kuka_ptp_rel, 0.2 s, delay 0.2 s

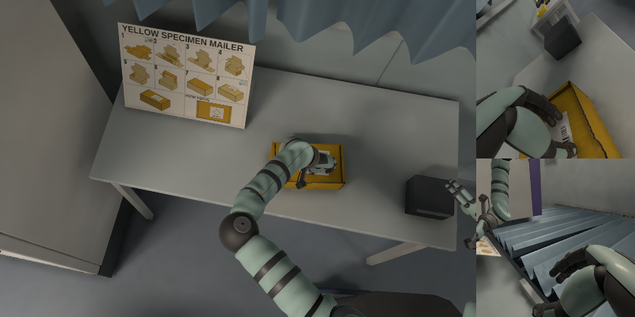R joints 69 72 -100 124 -69 -66 148, 462 -110 992, 79 54 -30, 0 48 88, 40, tips 12 13 104, 18 65 105, 3 66 105. L joints 73 68 -78 89 135 -54 -41, 526 226 885, 0 0 -100, -27 96 0, 33, tips 12 -16 105, 17 -62 105, 4 -62 105. Torso joints 240. Base. Camera 110 453 2070, 35 2 -94, 6 -100 0

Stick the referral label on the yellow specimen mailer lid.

R: PTP_REL {A1 -0.02, A2 0.08, A3 -0.02, A4 0.18, A5 0.01, A6 -0.05, A7 -0.12}
L: PTP_REL {A1 1.91, A2 3.86, A3 0.38, A4 1.70, A5 2.30, A6 -2.00, A7 1.62}
L: GRIP(36.0)
L: SET_thumb({thumb_x 0.0, thumb_y 1.2, thumb_z 0.0})
L: SET_index({index_x 0.4, index_y -1.1, index_z 0.2})
L: SET_middle({middle_x 0.5, middle_y -1.2, middle_z 0.1})
